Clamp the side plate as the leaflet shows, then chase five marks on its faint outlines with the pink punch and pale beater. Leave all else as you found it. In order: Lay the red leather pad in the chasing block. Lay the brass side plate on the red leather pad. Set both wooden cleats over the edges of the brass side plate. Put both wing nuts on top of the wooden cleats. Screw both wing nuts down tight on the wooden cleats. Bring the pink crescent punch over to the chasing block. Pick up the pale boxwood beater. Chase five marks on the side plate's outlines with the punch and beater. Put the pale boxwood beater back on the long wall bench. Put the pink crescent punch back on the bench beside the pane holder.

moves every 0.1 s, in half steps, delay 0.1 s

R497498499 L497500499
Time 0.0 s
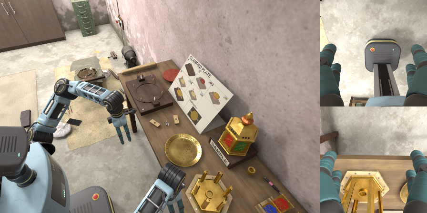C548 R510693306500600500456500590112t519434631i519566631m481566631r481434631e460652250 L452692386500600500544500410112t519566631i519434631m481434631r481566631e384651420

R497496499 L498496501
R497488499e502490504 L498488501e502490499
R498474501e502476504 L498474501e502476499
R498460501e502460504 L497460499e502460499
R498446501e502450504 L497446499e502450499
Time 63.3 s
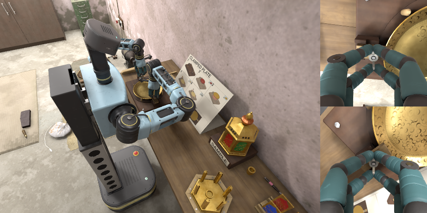C548 R492698457500600500531500595000t519493630i519507630m481507630r481493630e528656391 L467699513500600500542500409000t519506630i519492630m481494630r481508630e391646524

R501500497500660500500t500496500i500505500m500505500r500495500 L499500498500660500500t500504500i500496500m500495500r500504500e498504496
R501502497500660500500 L499498498500660500500
R501502497500652500500 L499498498500652500500i500498500
R498500496500612500500 L499498498500612500500i500499499m500499500
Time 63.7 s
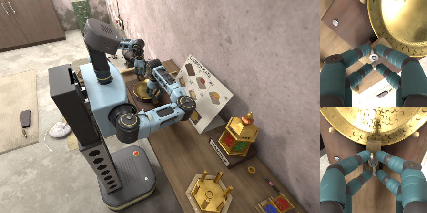C548 R492698457500600500593500537007t519488631i519511630m481512631r481489631e528655391 L467699513500600500457500409006t519510630i519488630m481490630r481513631e391646524

Rt500501499 Lr500498499
R499500498502528499500 L499498498500528500500
hold
Lr500497499
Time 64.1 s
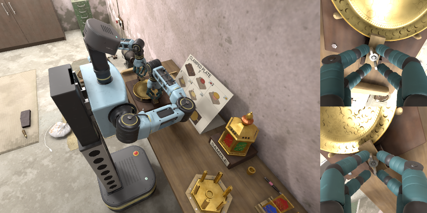C548 R492698457500600500599500490010t519487630i519512630m481513631r481487631e528656391 L467699513500600500420500440009t519511630i519486630m481489630r481514631e391646524

R501500497500500500500t500502499m500499499 L499498498500500500500i500501500r500497498
R501496497500498500500 L499496498500498500500
R501482497500488500500 L499482498500488500500i500502500r500497498
R499468498500472500500t500502500e504462504 L499468498500472500500r500496499
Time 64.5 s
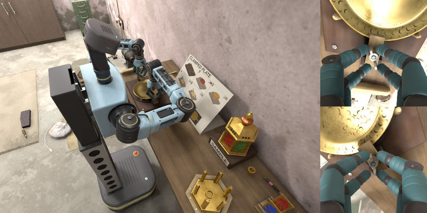C548 R492699457500600500599500488009t519487630i519512630m481513630r481487631e528657390 L467699513500600500420500441009t519511630i519486630m481489630r481514630e391646524

R499470498500430500500e506450504 L501468497500430500500
R498480496500390500500m500501501e505458502 L500480496500390500500r500498500
R498492496500358500500t500499501i500501500r500499500e503474501 L498492496500358500500t500502500m500498500r500501501
R499496498500344500500t500497501m500502501e502488499 L499496498500344500500t500503501i500499501r500503502
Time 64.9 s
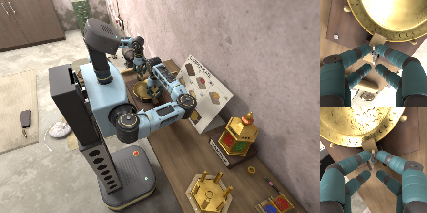C548 R492695457500600500598500519008t519489630i519512630m481512630r481487631e528651391 L467695513500600500441500419007t519511630i519488630m481489630r481510629e391645524

R499498498500340500500i500502501 L499498498500338500500m500497501r500503502
R499498498500338500500r500499500 L499498498500338500500i500498501r500503501
R498498496500336500500 L498498496500338500500t500501500e502504499
R498500496500336500500e499492503 L498498496500336500500t500501500
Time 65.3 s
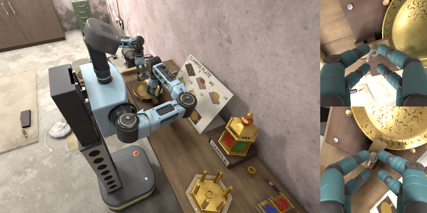C548 R492694457500600500550500587012t519486631i519514631m481514631r481486631e529649391 L467694513500600500523500403011t519513631i519487631m481486631r481513631e391645524

R499500498500336500500 L498498496500336500500e502504499
R499500498500336500500 L499498498500336500500
R499500498500336500500 L499500498501336502500
R499498498500336500500e499490503 L499498498501336502500
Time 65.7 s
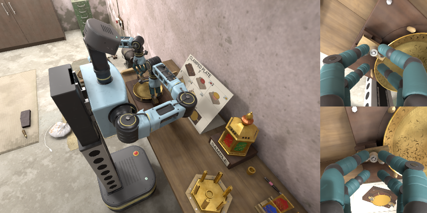C548 R492694457500600500463500593012t519486631i519514631m481514631r481486631e529648391 L467694513500600500590500457012t519514631i519486631m481486631r481514631e391646524

R500498496500336500500 L500498496501336502500
R500502496500342500500 L500502496500340500500
R498514496499362498500e499500498 L500516496500362500500e500506500
R499528498499398498500e497506504 L499528498500398500500
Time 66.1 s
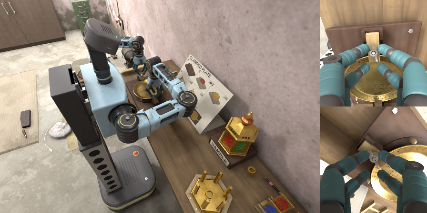C548 R492694457500600500404500530012t519486631i519514631m481514631r481486631e529647390 L467694513500600500590500544012t519514631i519486631m481486631r481514631e392645524

R499526498500478500500e497508504 L499526498502480499500
R499518498500560500500 L499516498502560499500
R498506496500622500500 L498506496500622500500
R498502496500650500500 L499500498500650500500e502504499
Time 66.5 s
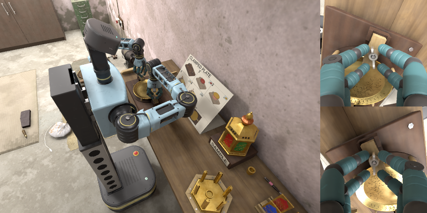C548 R492698457500600500400500502012t519486631i519514631m481514631r481486631e529648390 L467698513500600500574500567012t519514631i519486631m481486631r481514631e391646524

R499500498500660500500 L499500498500660500500
R501500497502662499500 L499500498500662500500r500499500
R501500497502664499500t499500500e498508501 L499498498502664499500
R501500497500664500500e498504496 L499498498502664499500e500504500
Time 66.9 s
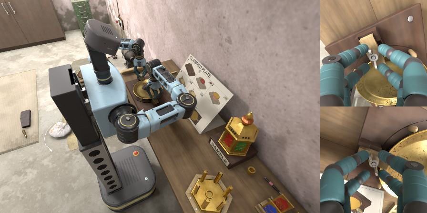C548 R492698457500600499435500576013t519485631i519514631m481515631r481486631e529650391 L467698513500600500599500489014t519514631i519484631m481486631r481515631e391646524

R499500498500664500500 L499498498500664500500i500502500
R499500498500664500500 L499500498500664500500r500498500
R499500498500664500500t500501500m500498499 L499500498500664500500
R499500498502664499500 L499500498500664500500r500497500
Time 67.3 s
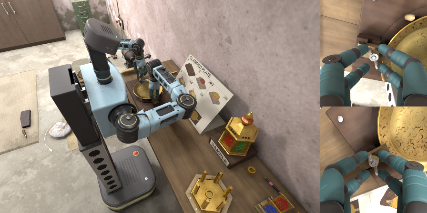C548 R492699457500600499518501598014t518485631i519514631m481516631r481486631e528651391 L467698513500600500554500416014t519514631i519485631m481486631r481516632e391646524

R499500498502664499500m500497499 L498500496500664500500r500497499
R498500496500664500500e499510498 L498500496500664500500
R499500498500664500500t500502500 L499500498500664500500r500497499
R499496498500652500500m500498500 L499496498500652500500i500502499r500497499
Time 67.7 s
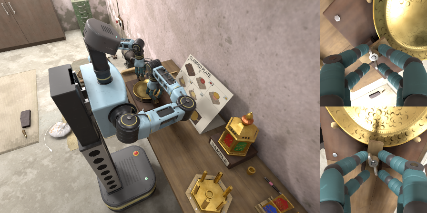C548 R492699457499600500588501547014t518484631i519514631m481515631r481486631e528654390 L467699513500600500468500405013t519514631i519485631m481486631r481515632e391646524

R499482498500588500500t501502499 L499482498500588500500r500497499
R499470498500512500500t501502499 L499470498500512500500e502502499
R498472496500434500500 L499470498500434500500i500502499e502502499
R500482496502384499500m500499500 L499480498500384500500i500501500r500497499e503504501
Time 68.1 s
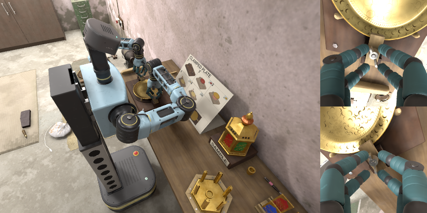C548 R492697457499600500600501491013t519485631i519514631m481514631r481486631e528654391 L467697513500600500421500439013t519514631i519486631m481486631r481515631e391645524

R500490496502354499500m500501500 L499490498500354500500r500501500e503500501
R501496497500342500500t500499500 L501496497500342500500i500499500e502502499
R499498498500338500500 L500498496500338500500i500499500
R499500498500338500500 L498498496500338500500
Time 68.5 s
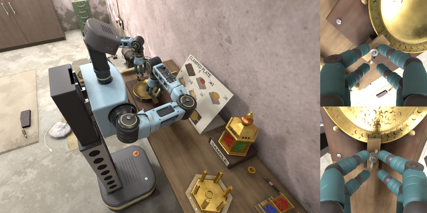C548 R492694457500600500582500557012t519486631i519514631m481514631r481486631e528652391 L467694513500600500479500402012t519514631i519486631m481486631r481513631e391646524

R499500498500336500500 L498500496500336500500
R498500496500336500500 L499500498500336500500
R499498498500336500500 L499500498500336500500
R499498498500344500500e501486502 L499498498500344500500
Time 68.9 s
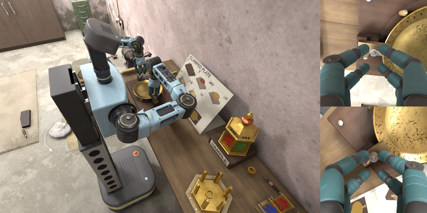C548 R492695457500600500507500600013t519485631i519514631m481514631r481486631e528650391 L467695513500600500563500422012t519514631i519486631m481486631r481514631e391646524

R499498498500386500500 L499498498500386500500
hold
hold
R498500496500492500500
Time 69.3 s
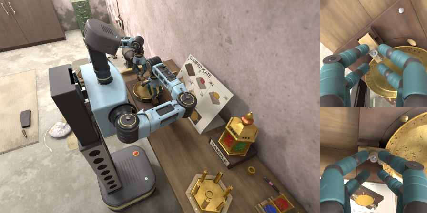C548 R492694457500600500442500581013t519485631i519514631m481514631r481486631e529649391 L467695513500600500598500480013t519514631i519486631m481486631r481514631e391646524

hold
hold
R499500498500450500500 L498498496501450502500
R499500498500400500500 L498498496501400502500
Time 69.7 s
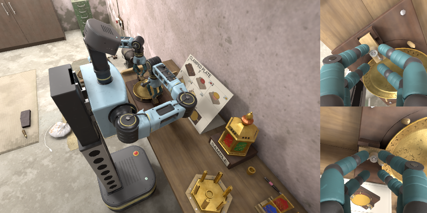C548 R492694457500600500439500579013t519485631i519514631m481514631r481486631e529649391 L467694513500600500599500483013t519514631i519486631m481486631r481514631e391646524

R499498498500360500500 L498498496500360500500
R498502496500348500500 L501502497500348500500
R498514496500364500500 L501514497500364500500
R498528496500398500500 L501528497500398500500
